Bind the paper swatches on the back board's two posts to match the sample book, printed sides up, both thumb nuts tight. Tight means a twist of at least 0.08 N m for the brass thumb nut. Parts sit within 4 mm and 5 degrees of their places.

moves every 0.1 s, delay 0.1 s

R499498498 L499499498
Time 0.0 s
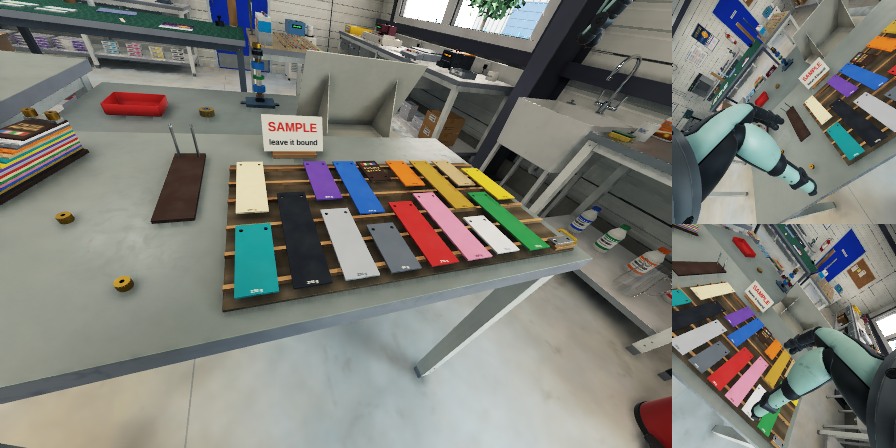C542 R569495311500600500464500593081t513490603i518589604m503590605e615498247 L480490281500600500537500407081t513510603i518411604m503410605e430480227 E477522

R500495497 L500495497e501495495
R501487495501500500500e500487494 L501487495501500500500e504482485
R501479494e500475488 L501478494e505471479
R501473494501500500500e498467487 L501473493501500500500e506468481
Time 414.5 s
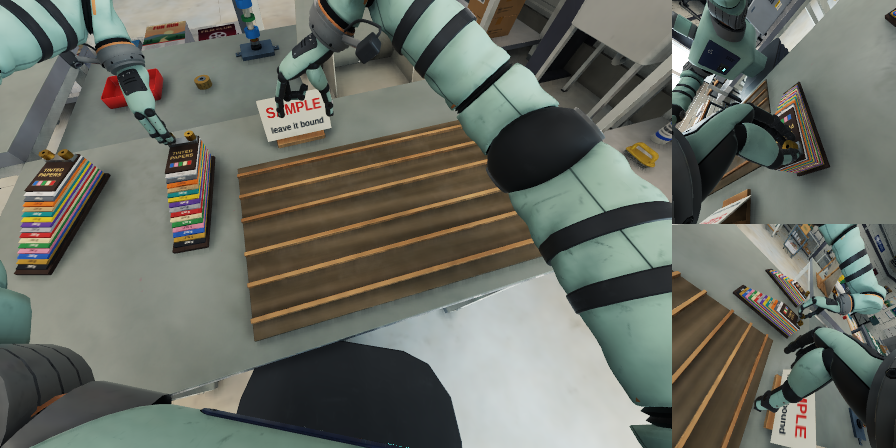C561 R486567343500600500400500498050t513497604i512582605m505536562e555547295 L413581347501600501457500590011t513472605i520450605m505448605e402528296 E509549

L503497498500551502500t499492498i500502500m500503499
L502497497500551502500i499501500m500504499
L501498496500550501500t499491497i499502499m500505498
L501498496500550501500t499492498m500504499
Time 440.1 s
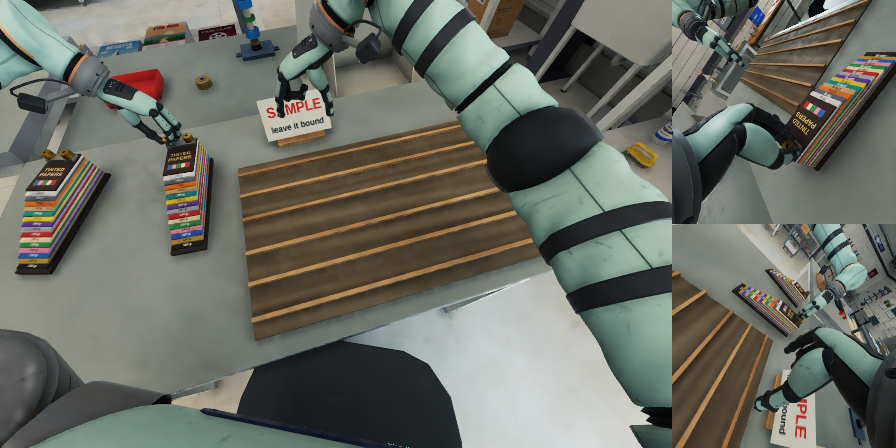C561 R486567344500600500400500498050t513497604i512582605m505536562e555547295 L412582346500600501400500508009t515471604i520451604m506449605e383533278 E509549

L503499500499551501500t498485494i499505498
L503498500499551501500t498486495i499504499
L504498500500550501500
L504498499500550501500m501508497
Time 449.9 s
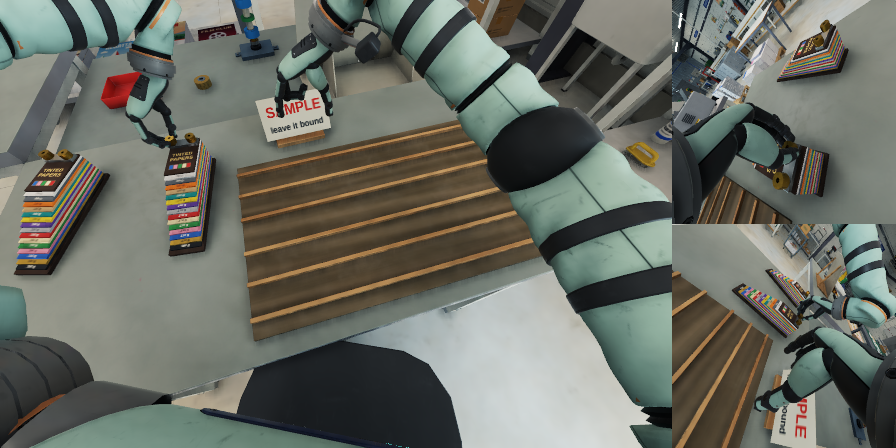C561 R486567343500600500400500498050t513497604i512582605m505536562e554547295 L413582346500600500550500587009t514472604i520451604m505449605e408520298 E509549

Lt497490497i500501500m500507497
Lt499497499m500502499
Lt500501500i500499500m500499500
Lt500501500i500498500
Lt500501500i500497500m500498500
Lt500502500i500497500m500497500
Lt499503500i500497500m500496500
Lt499503500i500499500
Li500499500
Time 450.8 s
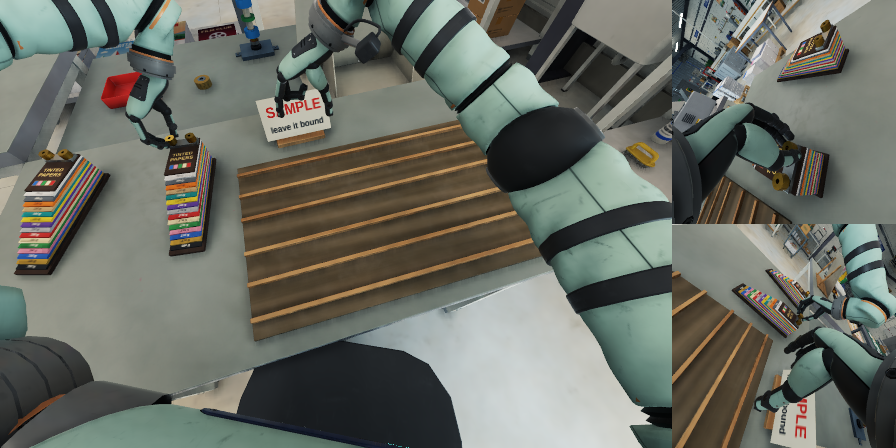C561 R486567343500600500400500498050t513497604i512582605m505536562e555547295 L413582346500600500550500587016t514475604i520448604m505445605e408520298 E509549

Lt499502500i500498501
Li500497501
Li500497501m501500500
L501498499500499500500
L501494499500494500500i500498500
L501490498500486500500i500499500
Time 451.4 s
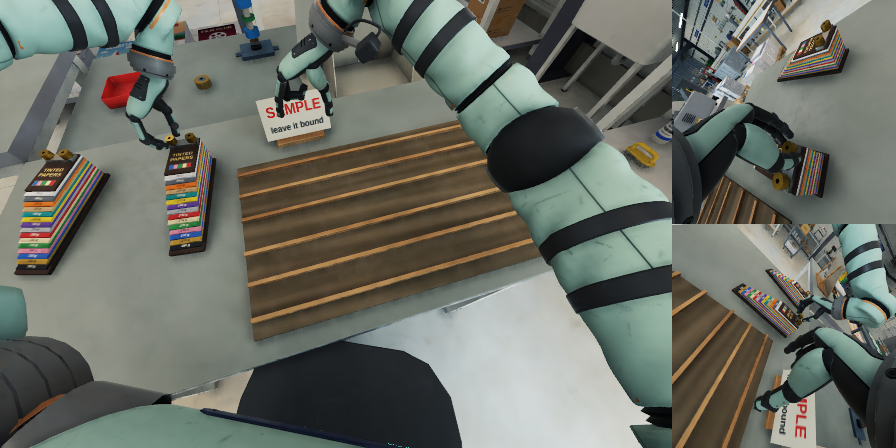C561 R486567343500600500400500498050t513497604i512582605m505536562e555547295 L413582346500600500548500588022t513478604i520444605m505443605e408520298 E509549

L500491498500475500500
L500493499500470500500
L501496499500480500500
hold
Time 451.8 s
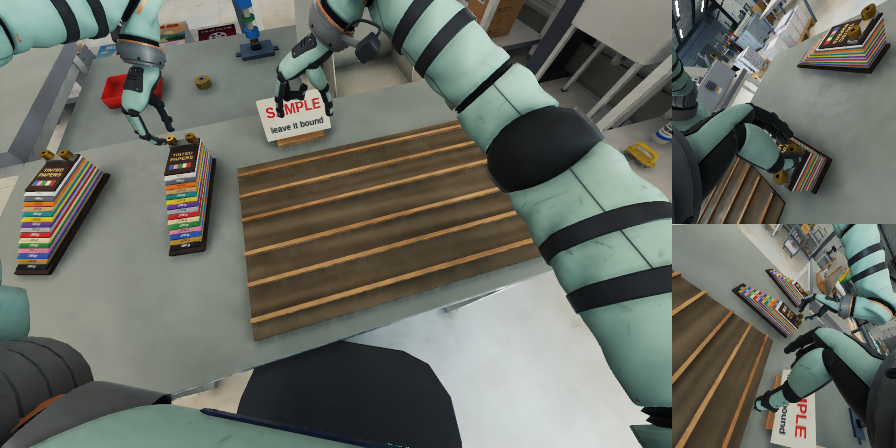C561 R486567343500600500400500498050t513497604i512582605m505536562e555547295 L413579347501600500514500599022t513478604i520443605m506443605e409522299 E509549

hold
L501498497
hold
L502498497t500495500i500504500m500505500
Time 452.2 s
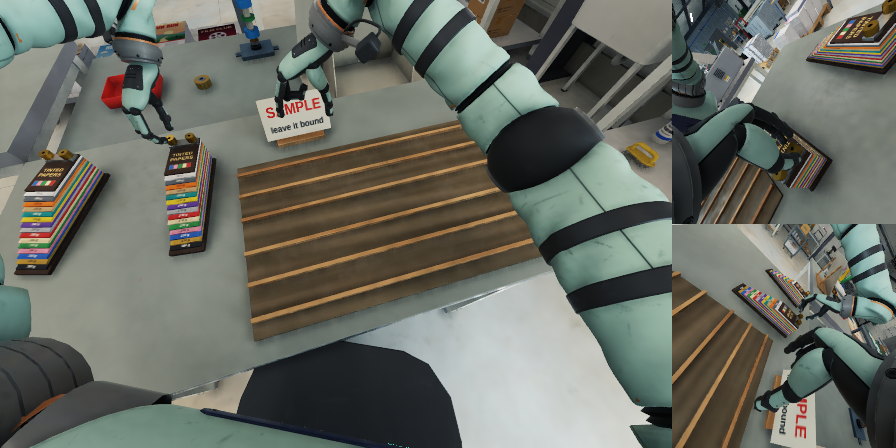C561 R486567343500600500400500498050t513497604i512582605m505536562e555547295 L413579346501600500512500599022t513478604i520443605m506443605e409522299 E509549

L504498496
L504500496i500504500m500505500
L503503496t500496500i500504500m500505500
L501505497t500496500i500504500m500503500
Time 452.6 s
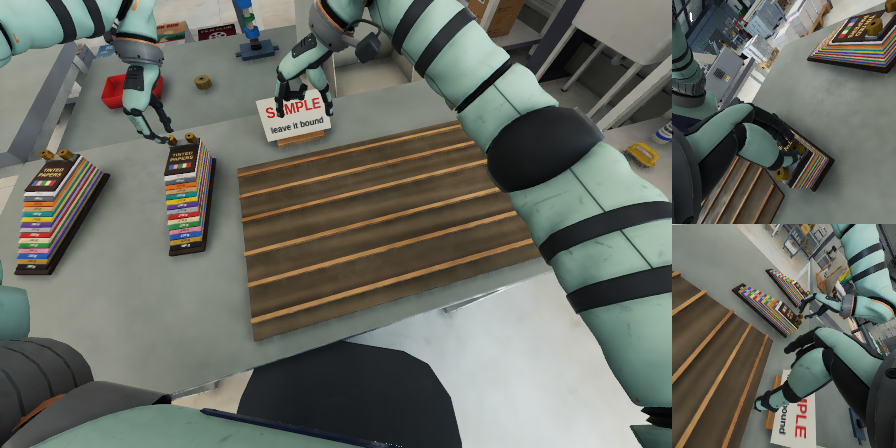C561 R486567343500600500400500498050t513497604i512582605m505536562e555547295 L414579346501600500512500599013t513473604i520447605m506449605e408522298 E509549

L501505498500499500500t500496499i500502500m500502499
L501505498t501491497i499503499m500504498
Lt500492498i500502499m500502499
hold
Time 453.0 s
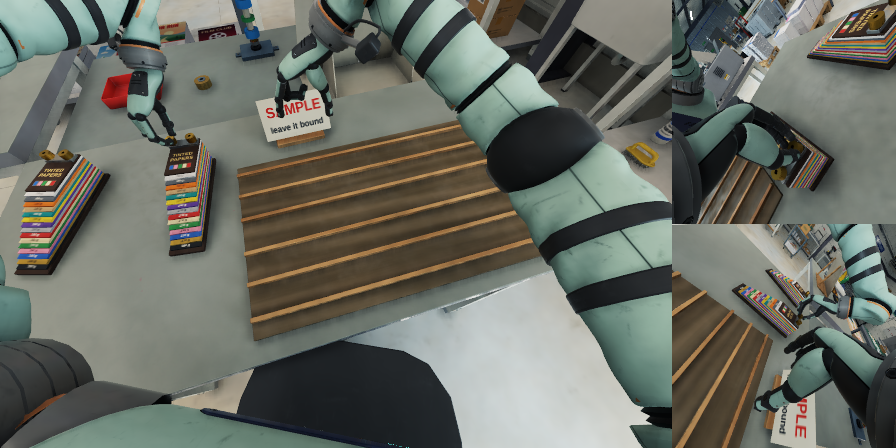C561 R486567343500600500400500498050t513497604i512582605m505536562e554547295 L414581346501600500511500599011t513474605i520450605m506451605e407523299 E509549

Lt500490497
L500500498500506501500t500488496i499503499m500503499
L500500498500515501500t500487496i499504499
L500500498500520500500t500487496
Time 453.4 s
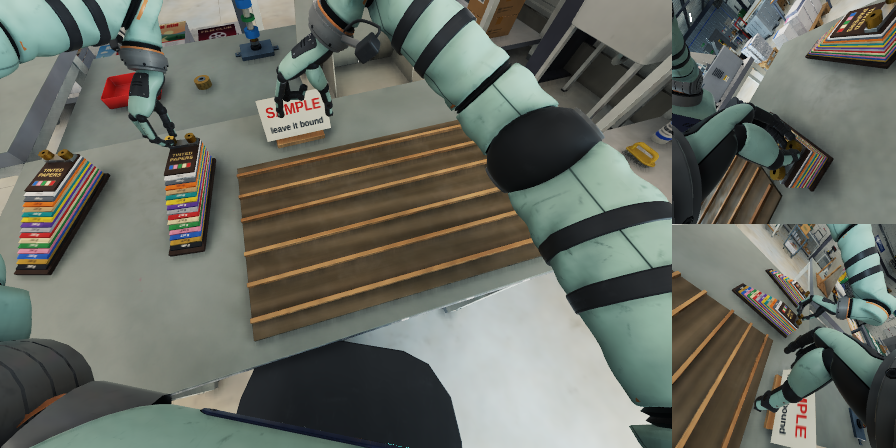C561 R486567343500600500400500498050t513497604i512582605m505536562e554547295 L414581346500600500515500599010t513473604i520450605m506451605e407523299 E509549

L500500498500522500500
L500500498500518500500t499485495i499506498m500504498
L500500498500509500500
Lt497483494i498508497m500505498
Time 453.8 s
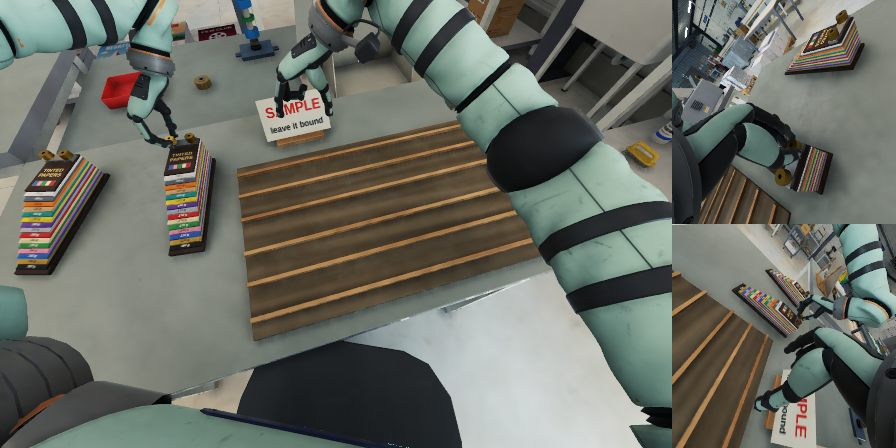C561 R486567343500600500400500498050t513497604i512582605m505536562e554547295 L414581346501600500543500590010t516473604i520449605m505452604e408520298 E509549

hold
Lt497481493
L500500498500504500500
L500500498500511500500t497479492i499510497m499506498
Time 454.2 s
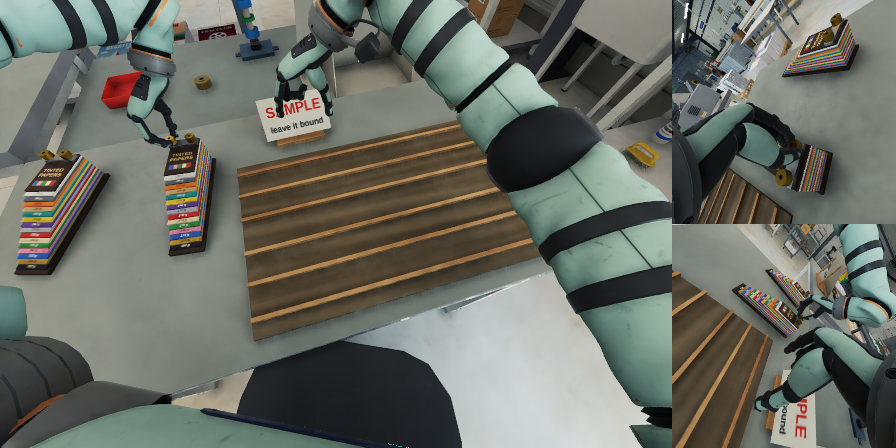C561 R486567343500600500400500498050t513497604i512582605m505536562e554547295 L414581346501600500545500589010t515473604i519449605m505452604e408520298 E509549

L499500498500516501500
L500500498500517500500t502479492i498512496m499506498
L500499498500513500500t503478491i498513495m500505498
L500499498500507500500t503477490i498515494
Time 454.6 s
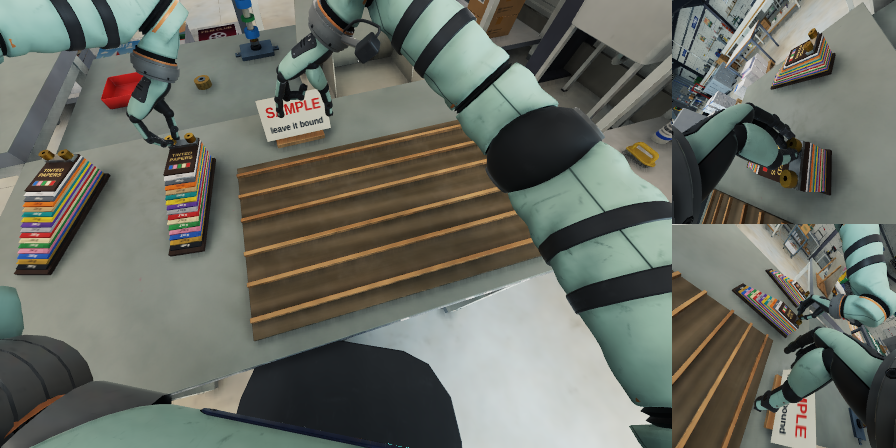C561 R486567343500600500400500498050t513497604i512582605m505536562e554547295 L414582346500600500564500577006t511471604i520448605m504456603e407518297 E509549

hold
Lt502479492i497512496m500501500
Lt502482493i497510496m500499500
L499499499500504500500t501486495i497509497m500497501
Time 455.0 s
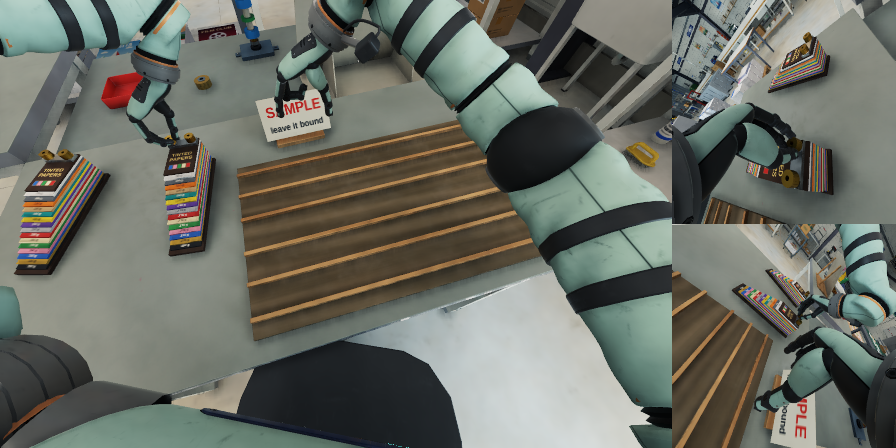C561 R486567343500600500400500498050t513497604i512582605m505536562e554547295 L414582345500600500566500575005t512470604i521448605m505456603e406518296 E509549

L499499499500511500500t501488496i498508497m501497501
L500499498501516500500t501489497
L500500498501517500500t501488496i498512496
L500500499500513500500t500486495i498513496m500499501
